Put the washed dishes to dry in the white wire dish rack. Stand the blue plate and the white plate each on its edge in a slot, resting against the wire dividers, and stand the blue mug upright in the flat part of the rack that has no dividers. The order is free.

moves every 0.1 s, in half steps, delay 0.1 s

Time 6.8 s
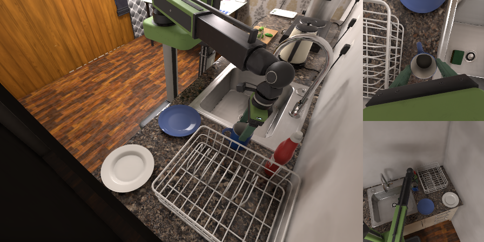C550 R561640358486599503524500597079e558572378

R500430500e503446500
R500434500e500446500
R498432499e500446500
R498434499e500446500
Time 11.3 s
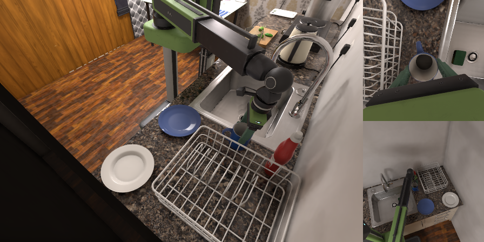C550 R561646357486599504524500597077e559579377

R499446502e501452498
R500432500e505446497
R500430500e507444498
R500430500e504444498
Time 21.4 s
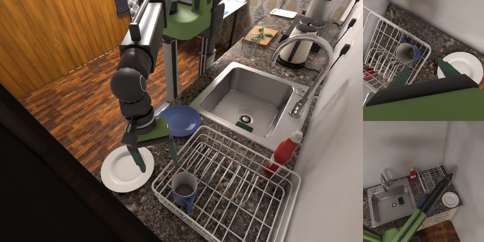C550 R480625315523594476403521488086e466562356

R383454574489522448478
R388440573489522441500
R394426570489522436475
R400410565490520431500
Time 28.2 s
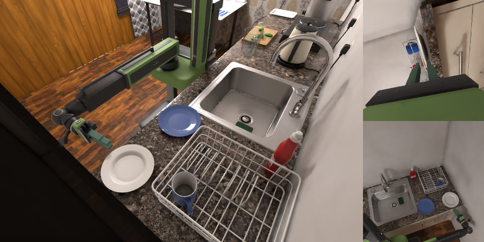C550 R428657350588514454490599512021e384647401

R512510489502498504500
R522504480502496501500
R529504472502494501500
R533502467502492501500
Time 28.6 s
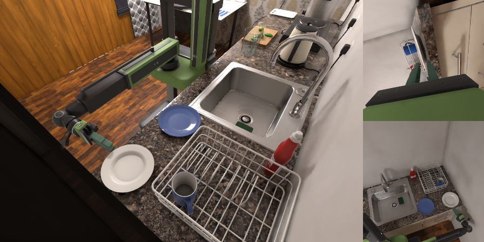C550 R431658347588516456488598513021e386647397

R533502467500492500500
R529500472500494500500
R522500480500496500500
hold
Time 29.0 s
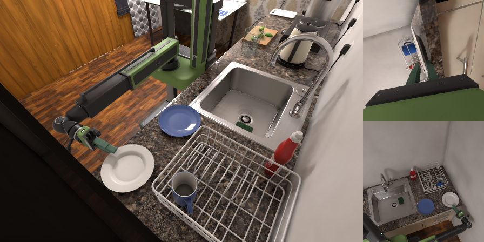C550 R437658342590516460488598512021e390647390

R507500495
hold
R500500500500500500479
hold
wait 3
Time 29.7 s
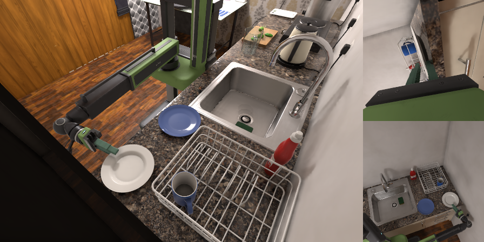C550 R437658341590517460487598512021e390647389

hold
hold
hold
hold
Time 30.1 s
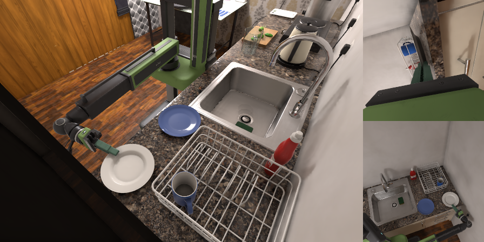C550 R437659341590517460487598513004e390647389

hold
R496494505
R488494511498502499500
R486494514
R491494511498502499500
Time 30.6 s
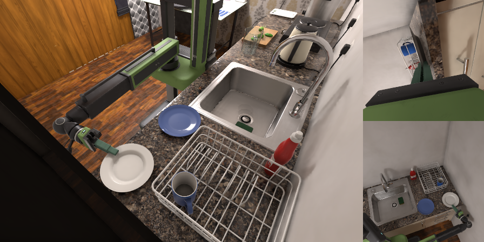C550 R436659343590517460487598513004e389647391

hold
R500494500
hold
hold
hold
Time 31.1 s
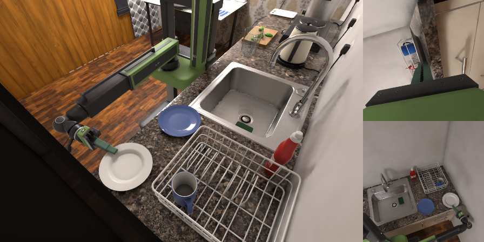C550 R435659343590517459487598513004e389647392

hold
R500484500e499490502
R500468500e499474502
R500450500e499458502
R500434500e499448502
R500424500e499444502
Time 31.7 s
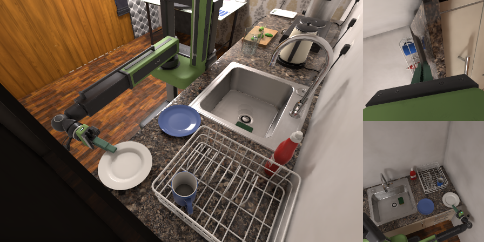C550 R435654343590517459487598513004e389641392

R499426502497500497500e499444502
R499432502e499446502
R500442500e500446503
R500456500e502452501
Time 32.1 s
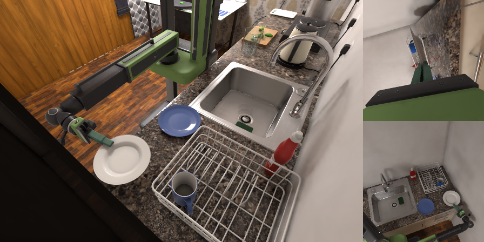C550 R435643343590516459488599512004e389631392

Re502472501
hold
R500494500
hold
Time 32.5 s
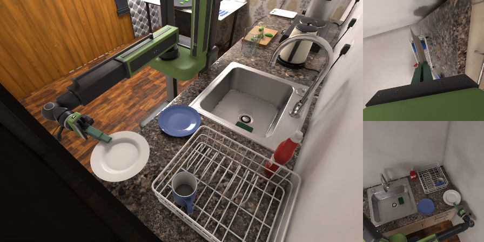C550 R435639343590517459487598512004e389628392

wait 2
R502490501e502492501
R502484501e502486501
R500474500e500476500
R500468500e500470500
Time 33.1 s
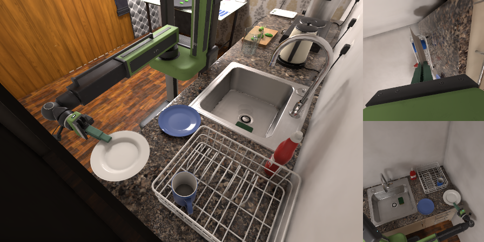C550 R436638343590517459487598512004e389626392

R500460500e500462500
R499452502e499458502
R499444502e499452502
R499436502e499448502
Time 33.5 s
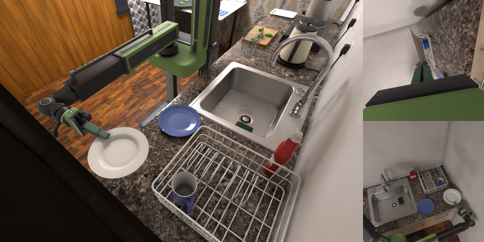C550 R435631343590517459487598512004e389620392

R500430500e499446502
R500430500e500446500
R500434500e500446500
R500436500e500446500
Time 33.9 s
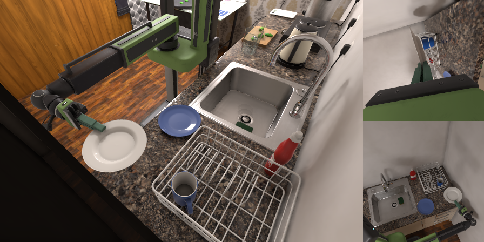C550 R435620343590516459488599512004e389610392

R500436500e500446500
R500436500e500446500
R500434500e500446500
R500434500e499446502
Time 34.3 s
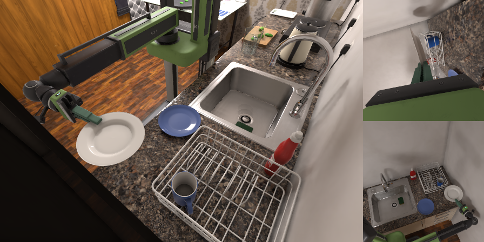C550 R435610343590516459488599512004e389600392

R502434501e499446502
R502436501e500446503
R500436500e499446502
R500434500e499446502
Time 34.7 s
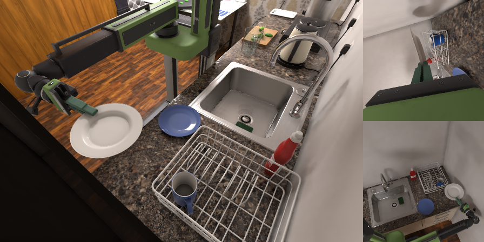C550 R436600343590516459488599512004e389590392

R500434500e499446502
R499436502e499446502
R499436502e499446502
R500436500e499446502
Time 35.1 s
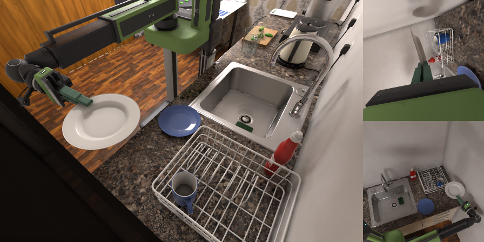C550 R435590343590516459488599512004e389580392

R500434500e500446500
R500434500e500446500
R500438500e500446500
R500438500e500446500
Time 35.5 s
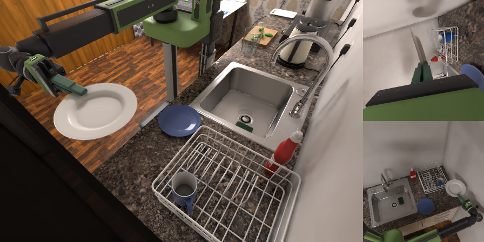C550 R435580343590516459488599512004e389570392

R500434500e500446500
R502434501e499446502
R502434501e499446502
R499434502e499446502
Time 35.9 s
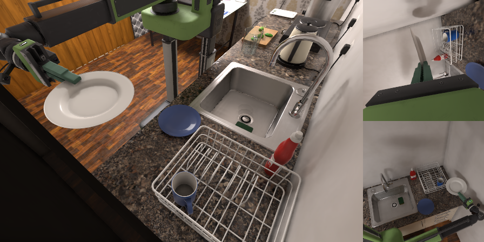C550 R436570343590516459488599512004e389560392

R500436500e500446500
R500436500e499446502
R500438500e500446500
R500436500e499446502
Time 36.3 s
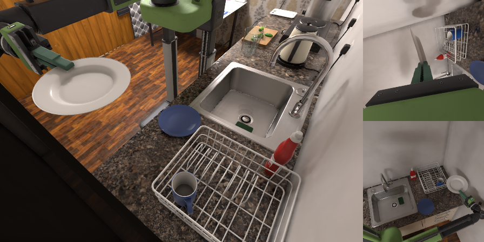C550 R435560343590516459488599512004e389550392

R500436500e499446502
R500434500e499446502
R500434500e499446502
R499436502e499446502
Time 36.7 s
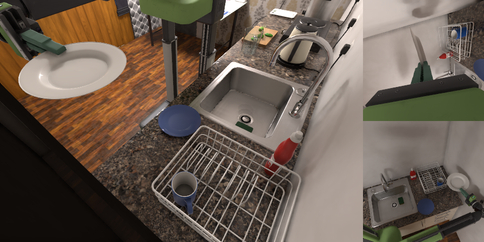C550 R435550343590516459488599512004e389540392

R500442503e500446503
R500450503e502446501
R500458500e502456501
R500468500e500468500
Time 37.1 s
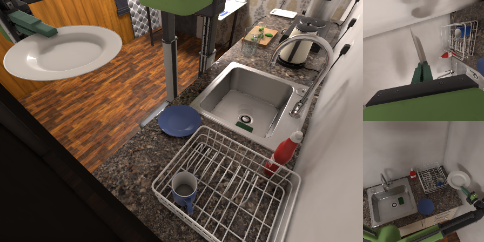C550 R435543343590517459487598512004e389532392

R500476500e500478500
R500484500e500484500
Re500492500
hold
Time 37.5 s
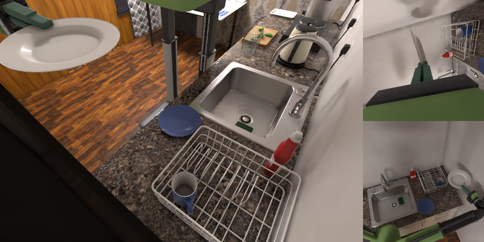C550 R435539343590517459487598512004e389528392

hold
R519504503502494501500
R540516505505486504500
R567530504509478511500
R585542499511474515500
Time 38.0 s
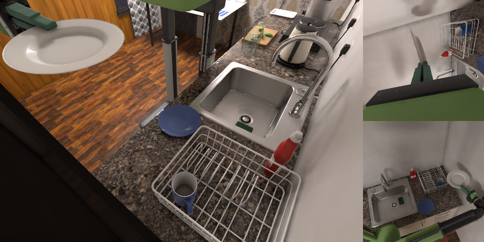C550 R440542344591520464485598514004e393528388

R599554482510474522500
R608564463508476528500
R611570450504478532500
R610574444502478535500
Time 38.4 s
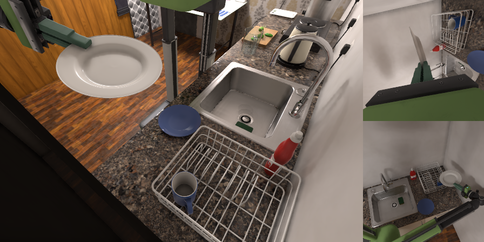C550 R457552340591536481467593517004e409528373

R609574445496476539500
R606574448492474540500
R605574453489468541500
R601574457486464541500
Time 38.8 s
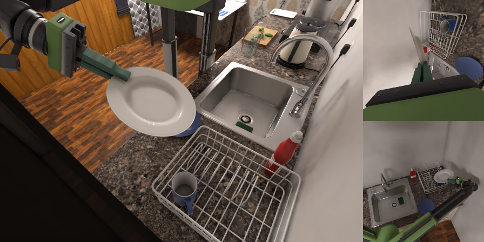C550 R476566330582557493443582509004e432528357

R593572464486460541500
R584568472485458540500
R575560477485456540500
R566554480483454538500
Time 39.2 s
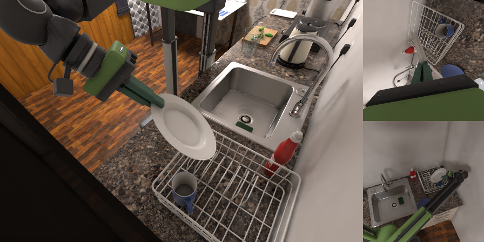C550 R493579324564577507424564486004e456528343

R559548479485454537500
R552542481483452535500
R548538483484452534500
R543532486486450532500
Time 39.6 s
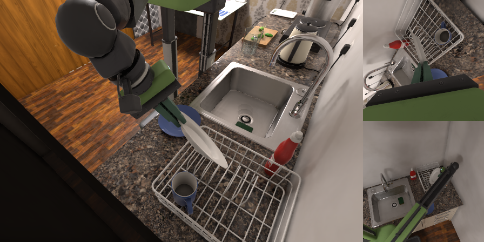C550 R503588321541590514420543458004e479528336

R538524495489450532500
R533518504491448532500
R527512520497448531500
R524504533503446531500
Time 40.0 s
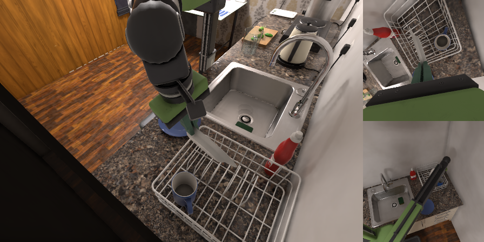C550 R510593320516597517430523432004e499527334

R524498543508446531500
R522490545512446529500
R522486545515446529500
R525482539516446527500
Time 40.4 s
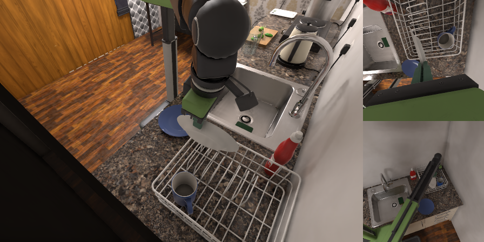C550 R514592327491597522453516413003e517527337

R530484517509446523500
R537490490499446517500
R543498458487444510500
R549504439481442504500
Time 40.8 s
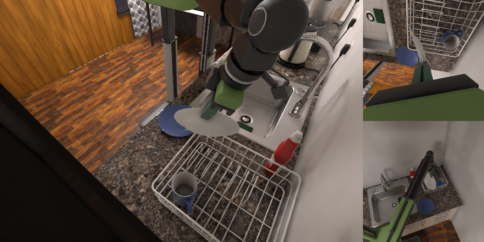C550 R519590329471594519482514403003e534527341

R551504436476442501500
R549502442476442498500
R551500449475442495500
R548498452477440493500
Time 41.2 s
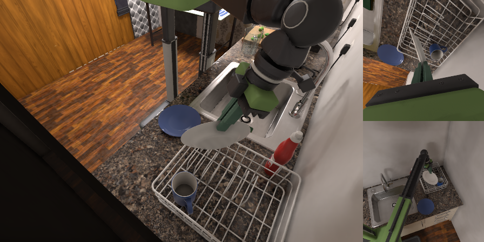C550 R528591319467594495517501401003e542527346

R549496458477440491500
R549496460478440489500
R550494466481440489500
R546492471482442487500
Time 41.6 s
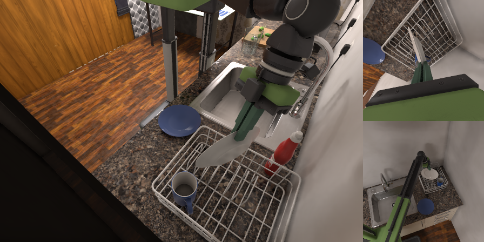C550 R537590311478594473551487415003e542528354

R539492478486448488500
R531492485488458490500
R523494491491468492500
R518494494495478493500
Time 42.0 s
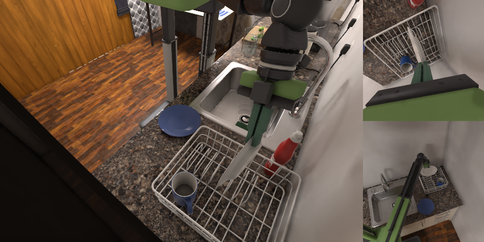C550 R544589307494592461573477435003e539528357

R510496498497486495500
hold
R500500500500498500500
hold
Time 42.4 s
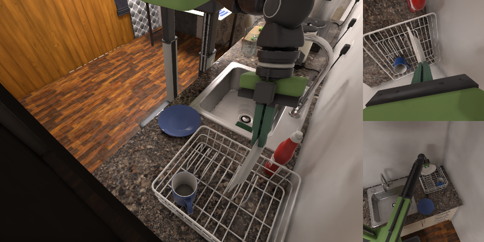C550 R545589307500591459577474442003e537527358

hold
R499498504497496500500
R496498507498492499500
R496498507498492499500
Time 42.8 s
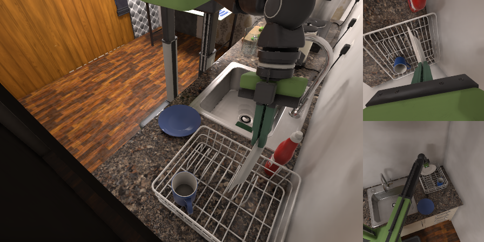C550 R545589307500591459578475443003e537527358

hold
hold
hold
R500502500e500506503
